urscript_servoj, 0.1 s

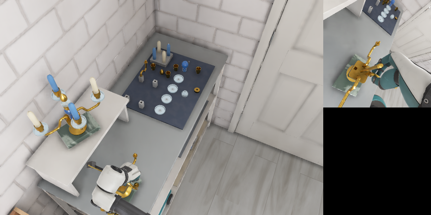R joints 51 -5 50 -31 -100 85, 605 -258 169, -2 17 -98, 6 -98 -17, 5, tips 15 37 124, 24 58 125, 6 57 125, -10 43 56, -22 42 51. Torso joints 458. Base. Camera 258 13 1272, 31 -49 -82, -85 -52 -1
servoj([0.8851, -0.0877, 0.8766, -0.5370, -1.7426, 1.4755])
rq_move(241)
set_thumb([0.015, 0.037, 0.124])
set_index([0.024, 0.058, 0.125])
set_middle([0.006, 0.057, 0.125])
set_ring([-0.010, 0.043, 0.056])
set_little([-0.022, 0.042, 0.051])
set_torso([0.458])
set_base([0.000, 0.000, 0.0000])

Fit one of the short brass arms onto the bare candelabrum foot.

servoj([0.8863, -0.0880, 0.8692, -0.5366, -1.7379, 1.4787])
rq_move(255)
set_thumb([0.016, 0.055, 0.117])
set_index([0.021, 0.048, 0.122])
set_middle([0.005, 0.047, 0.120])
set_ring([-0.010, 0.044, 0.055])
set_little([-0.021, 0.042, 0.051])
set_base([0.000, 0.000, -0.0001])
